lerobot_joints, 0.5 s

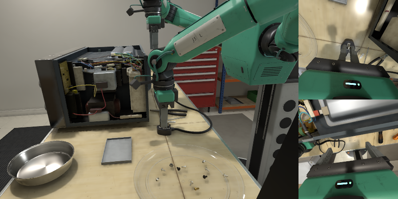R joints 112 3 -89 77 111 -97 75, 560 98 260, 0 0 -100, 0 -100 0, 110. L joints -52 130 34 106 109 -60 41, 561 353 40, 1 -1 -100, 3 -100 1, 13. Torso joints 611. Camera 645 926 336, -6 -94 -35, -100 8 -4
{"right_j1.pos": 111.7, "right_j2.pos": 3.3, "right_j3.pos": -89.1, "right_j4.pos": 77.0, "right_j5.pos": 110.6, "right_j6.pos": -96.8, "right_j7.pos": 75.1, "right_grip.pos": 100, "left_j1.pos": -51.9, "left_j2.pos": 130.3, "left_j3.pos": 34.3, "left_j4.pos": 105.9, "left_j5.pos": 108.6, "left_j6.pos": -60.4, "left_j7.pos": 41.1, "left_grip.pos": 12, "t1.pos": 611.4}

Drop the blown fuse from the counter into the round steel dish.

{"right_j1.pos": 111.7, "right_j2.pos": 3.3, "right_j3.pos": -89.1, "right_j4.pos": 77.0, "right_j5.pos": 110.6, "right_j6.pos": -96.8, "right_j7.pos": 75.1, "right_grip.pos": 100, "left_j1.pos": -49.3, "left_j2.pos": 129.9, "left_j3.pos": 35.0, "left_j4.pos": 105.9, "left_j5.pos": 110.4, "left_j6.pos": -63.3, "left_j7.pos": 39.8, "left_grip.pos": 12, "t1.pos": 611.5}
